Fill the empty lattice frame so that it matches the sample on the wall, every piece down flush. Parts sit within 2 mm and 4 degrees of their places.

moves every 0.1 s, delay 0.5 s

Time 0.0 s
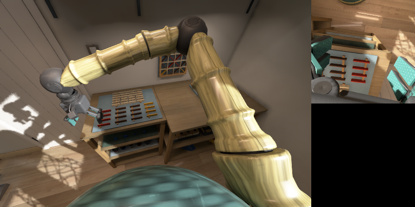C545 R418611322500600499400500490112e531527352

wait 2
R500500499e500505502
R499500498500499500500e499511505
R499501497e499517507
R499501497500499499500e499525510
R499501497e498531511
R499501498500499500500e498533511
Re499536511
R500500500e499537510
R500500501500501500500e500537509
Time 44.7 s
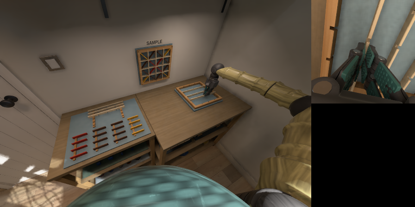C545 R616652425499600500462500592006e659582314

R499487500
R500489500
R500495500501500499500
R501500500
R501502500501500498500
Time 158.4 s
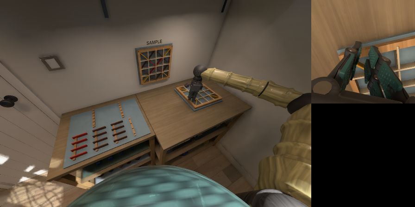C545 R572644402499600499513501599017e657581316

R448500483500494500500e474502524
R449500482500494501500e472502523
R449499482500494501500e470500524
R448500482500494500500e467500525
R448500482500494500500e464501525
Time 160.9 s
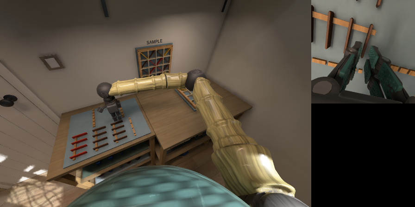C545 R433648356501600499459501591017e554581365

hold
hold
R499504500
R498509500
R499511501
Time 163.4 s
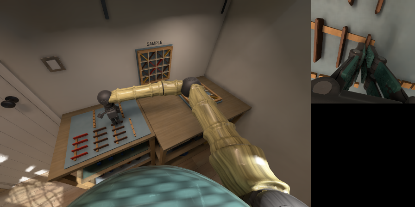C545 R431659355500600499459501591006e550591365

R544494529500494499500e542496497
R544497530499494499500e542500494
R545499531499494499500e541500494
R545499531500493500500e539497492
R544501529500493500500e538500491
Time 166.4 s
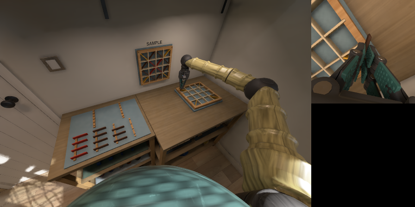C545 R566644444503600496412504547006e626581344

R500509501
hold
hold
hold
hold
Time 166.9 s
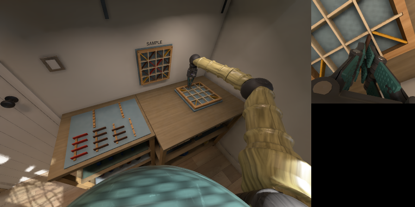C545 R585649457503600497408504538006e623582346

hold
R498499500
R498498500
hold
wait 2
R499501499501500503500
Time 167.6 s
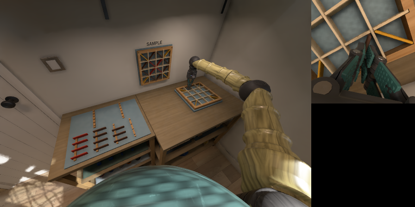C545 R585652458504600497408504538006e623585346

R499502499502500505500
R500503499
R500504500
R499504500
R499504500
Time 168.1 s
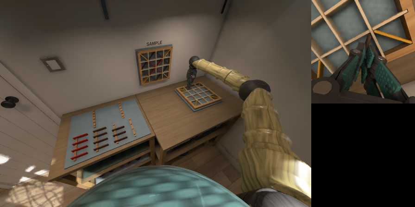C545 R585651458503600498408504538006e622585346

R500505499
R499507499
R499508500
R499507500
R499506500
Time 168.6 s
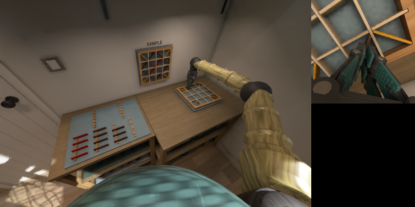C545 R585654457499600499408500538006e624586345

R500504499
R500502499
hold
R499500500
hold
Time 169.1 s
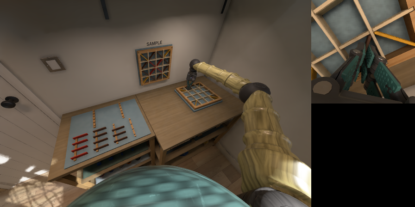C545 R585658458499600499408500538006e624588345

R499500500500500500510
R499500500500500500504
R499498500
R499491500
R499483499
R494478495500501500500
R486477489500502500500
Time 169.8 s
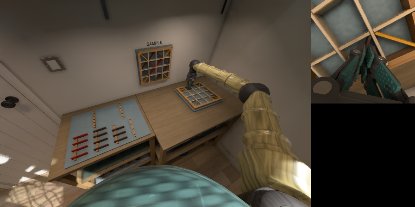C545 R585659458499600499408500538006e624588345

R475481481500504500500
R464487473500505500507e509497495
R458493468500506500500
R457495467499506500500
R457496468499506501500
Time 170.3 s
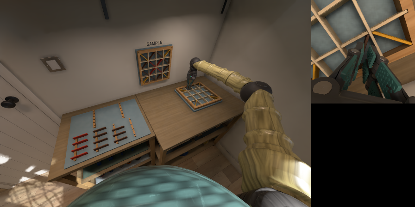C545 R584653457499600499408500539010e625585345

R457499468499506501500
R456500467500506500500
R456500467500506500500
R456500467499506501500
R457500468499506501500
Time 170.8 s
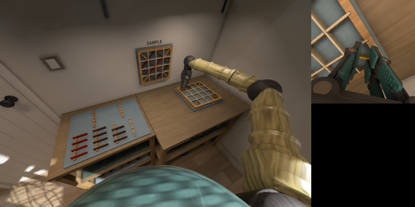C545 R565645443500600500412500547017e629581342

R457500468499506500500
R457500467499506500500
R456500467500506501500
R457500468500507501500
R458500468499507500500
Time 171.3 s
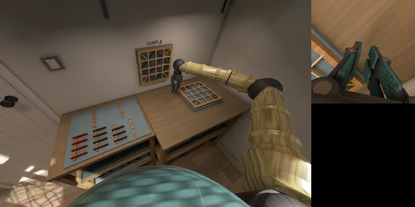C545 R542645425500600500418500557017e628580343

R457500468499506500500
R457500468500506500500
R458500467500506500500
R457499467499506501500
R457499468499506501500
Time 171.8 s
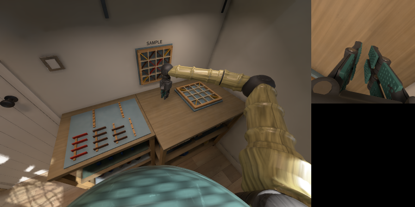C545 R519645408499600500425500567017e622578347

R458500468500506500500
R458500468500506500500
R457500467500506500500
R458500468499506500500
R458500468499506501500
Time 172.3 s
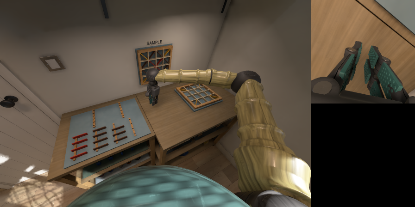C545 R495645390500600499434500575017e609576354

R458500467500506501500
R458500467500506500500
R458501468500506500500
R457503468500506500500
R459506468500506501500
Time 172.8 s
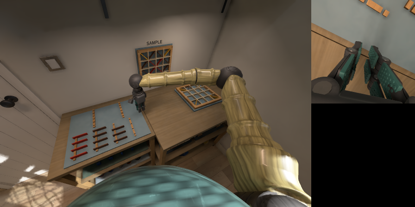C545 R472645373500600499443501582017e590574360

R463511471500505501500
R469516476499504500500
R481517486
R493515495500501501500
R500509499
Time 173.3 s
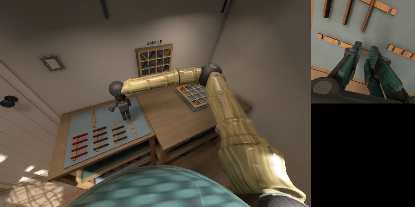C545 R449645355500600500453501588017e567572365

hold
hold
hold
hold
hold
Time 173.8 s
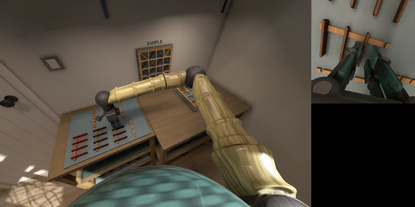C545 R436653345500600499459501591017e552576365

R501500500
R502500500
hold
R500500500
hold
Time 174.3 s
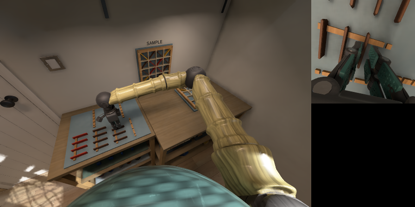C545 R436654345500600499459501591017e552576365

hold
R499505500
R498510499
R498511499
R500510500
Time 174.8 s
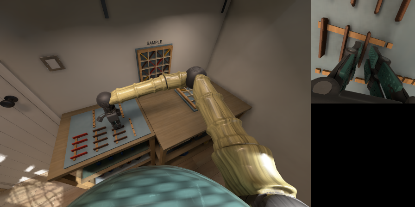C545 R436654345500600499459501591017e553576365

R501507500
R500504500
hold
hold
R501499500500500500483
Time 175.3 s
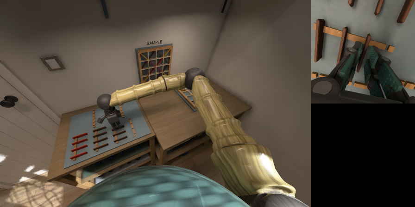C545 R436658345500600499459501591017e552578365

hold
R500500500
hold
hold
hold
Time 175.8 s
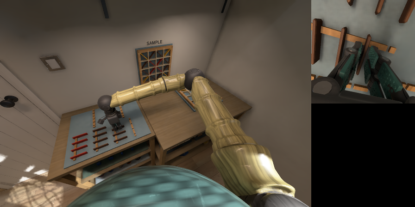C545 R436659345500600499459501591017e552579365

hold
hold
R499500499
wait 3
R500497500
R500491500
R501482500
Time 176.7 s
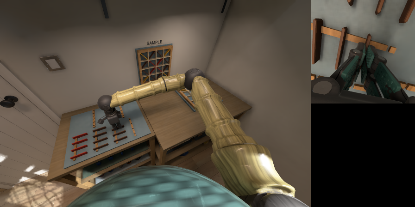C545 R435659345500600499459501591006e552579365

R503475502
R513471510500502500500e519488500
R525472519500504500500e530487499
R535480526499505500500e541490498
R540487529499506500500
R542492531500506500500
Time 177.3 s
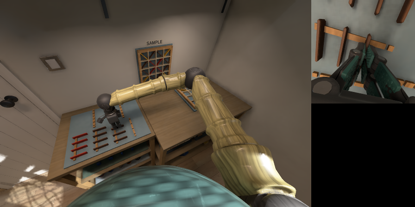C545 R436655345500600499459501591006e552576365

R542496531500506499500
R542499531500506499500e542500492
R542500531500506500500e541503491
R543500531500506500500e540502490
R543499531500506499500e538499489
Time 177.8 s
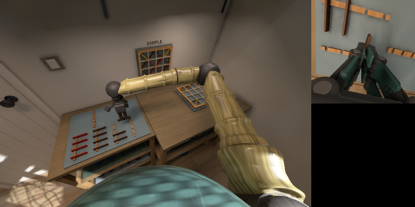C545 R450643355499600499466501594006e569570364

R543501531500506499500e536500488
R542500531500506499500e533501488
R542499531500506500500e533502487
R542500531501506500500e530502487
R542500531501506499500e528501487
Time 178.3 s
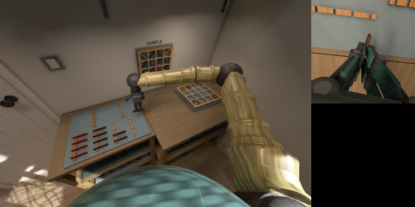C545 R473642372498600499477501597006e592570359

R543500531500506499500
R543500531500506500500
R542500531500506500500
R542499531500506499500
R542499531501506499500e518502489
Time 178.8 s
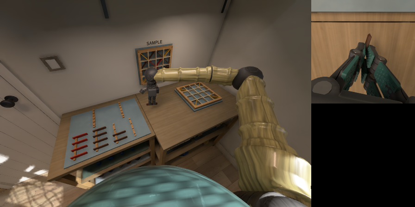C545 R497642389498600499488501599006e611571352

R542499531501506500500e516503490
R543499531500507500500e514502491
R542499531500507500500e511503493
R542500531501506499500e509502494
R542500531501506499500e507501495
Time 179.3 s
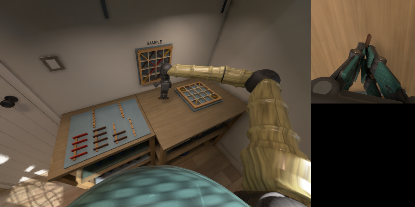C545 R521642406499600498499502600006e623571346

R542499531501506500500e506501496
R542499531500506500500e504502497
R542500530500506499500e501503500
R542500530501506499500
R542499531501506499500
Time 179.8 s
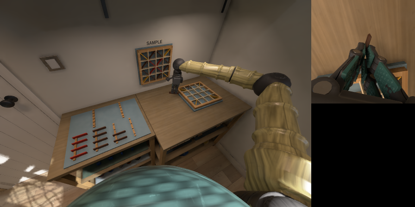C545 R544642423498600498511502599006e631572341

R542501531501506499500
R541501531501506499500
R541502531501506499500
R541503530501506500500
R537507528501505500500
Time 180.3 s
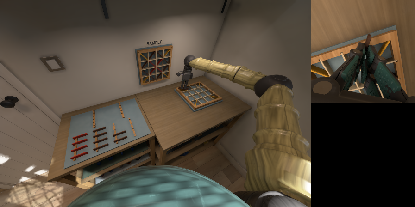C545 R568643440498600498523502597006e632574340

R531511524501504499500
R518513515501503498500
R507513506
R500508501
R499503500500500500500
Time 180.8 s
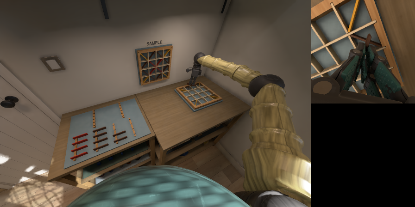C545 R591644457497600498534502594006e627576343

hold
hold
hold
hold
R498498500
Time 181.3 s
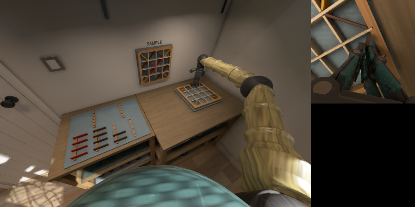C545 R601650464499600499538501593006e622580347

R498497500
hold
R499499499
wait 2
R500503500
R499505499
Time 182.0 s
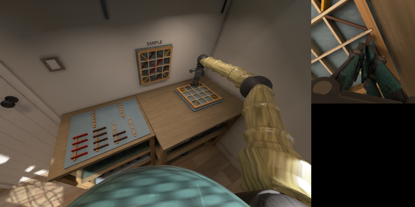C545 R601650464498600499538502592006e621580347

R499505499
R500504500
R500504500
R499504500
R499505500
R499506499
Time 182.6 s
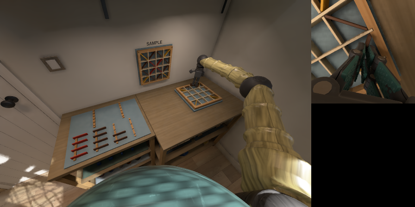C545 R600652464498600499538502592006e621580347

R499507499
R499508499
R499507500
R499505500e500507499
hold
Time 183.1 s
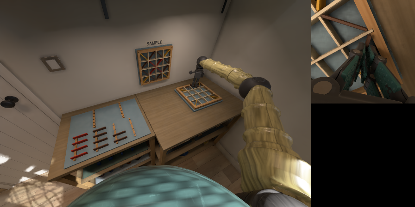C545 R600654464498600499538502592006e621581347

hold
hold
hold
R499500499500500500510
R499500499500500500504
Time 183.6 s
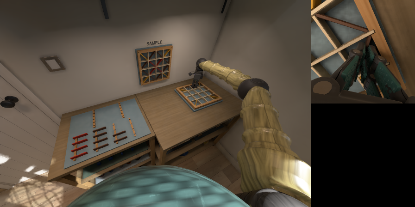C545 R600658464498600499538502592006e621584347

R500498500
R499491499
R498482499
R493476494500499500500
R486476488500498500500
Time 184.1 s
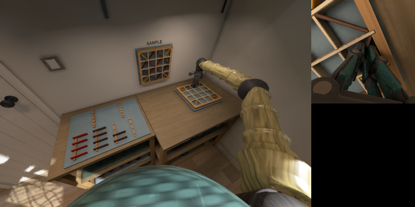C545 R600658464498600499538501592014e621584347

R473482478500496500500
R463488470500495500507
R458493466499494500500
R457495465499494501500
R456498465499494501500
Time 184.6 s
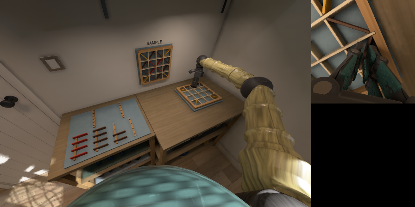C545 R598650462498600499537501593010e623580346

R457499465500494501500
R457499465500493500500e506500495
R456500465499493500500
R456500465499494501500
R456500465499494501500
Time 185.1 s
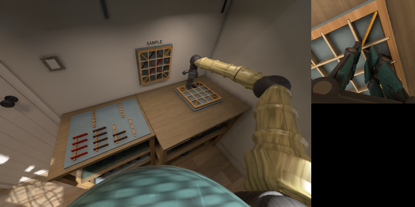C545 R578645446499600499528501596017e632575340

R457500465499494500500
R456500465499494500500e494501505
R456500465499494500500
R456501465499494500500
R456500465500493501500
